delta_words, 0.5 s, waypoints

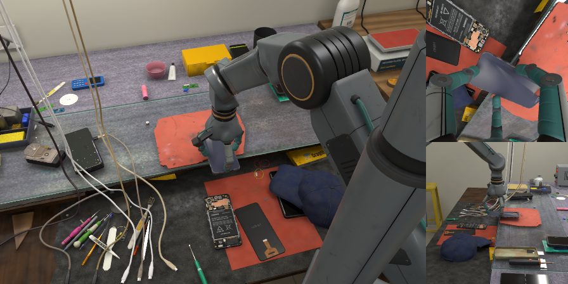R 27 739 664, 0 100 0, -24 0 97, 74, tips 0 -43 146, 41 22 146, -40 22 146. Camera 1577, 0 72 69, 100 0 0

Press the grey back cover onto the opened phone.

R right 19 down 6 near 118 cw 2 close 15t500502500i494498499m506498499
